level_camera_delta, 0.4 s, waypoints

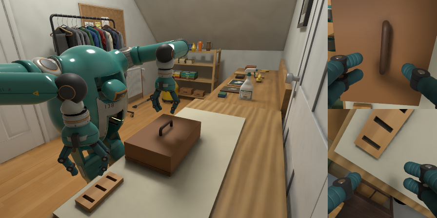R -220 345 411, 0 100 0, 99 0 15, 54, tips 0 -36 145, 12 35 146, -12 35 146. L 2 297 737, -1 100 3, 88 2 -48, 49, tips 0 33 145, 12 -32 147, -12 -32 146. Base. Camera 508, -1 37 93, 100 2 0

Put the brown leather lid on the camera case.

R500500500500500500501t500500500i500499500m500499500 L500470500501500500501t500501500i500499500m500500500 B500500500
